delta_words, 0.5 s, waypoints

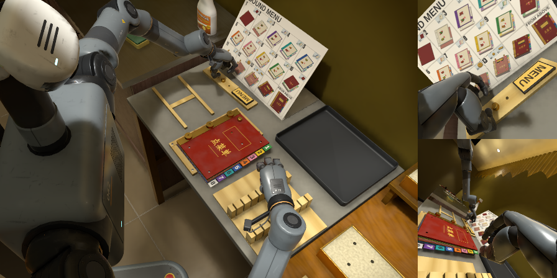R 148 890 557, -4 77 64, -5 -64 77, 12, tips 17 32 123, 25 61 125, 6 61 124, -14 61 121. L 49 1000 1096, -1 100 0, -82 -1 -57, 15, tips 17 -25 107, 26 -68 109, 6 -44 74, -13 -41 66. Base. Camera 1042, -1 79 61, 100 1 0

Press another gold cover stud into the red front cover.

R right 0 close 1t500500500i500501500m500499500r500499500 L right 2 down 29 near 1t500500500i500500500m500500500r500500500 B500500500
